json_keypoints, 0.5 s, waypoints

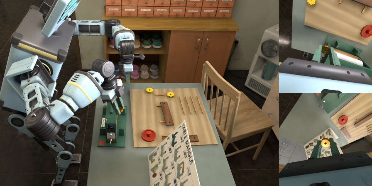R 445 -388 304, 30 -15 -94, 43 90 -1, 27. L 479 -47 203, 0 0 -100, 12 -99 0, 25. Base. Camera 470 -1236 1128, 5 76 -65, 100 -4 4
{"right": {"points": [408.4, -370.3, 416.4, 434.9, -409.4, 303.7, 455.0, -367.0, 303.4]}, "left": {"points": [479.6, -47.2, 322.9, 481.9, -69.5, 202.9, 476.7, -24.7, 202.9]}, "base": [0.0, 0.0, 0.000]}

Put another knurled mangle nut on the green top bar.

{"right": {"points": [408.3, -370.5, 416.4, 440.5, -397.5, 303.5, 449.1, -379.3, 303.4]}, "left": {"points": [469.5, -55.5, 329.9, 471.0, -65.2, 209.9, 467.3, -45.6, 209.9]}, "base": [0.0, -0.1, 0.000]}
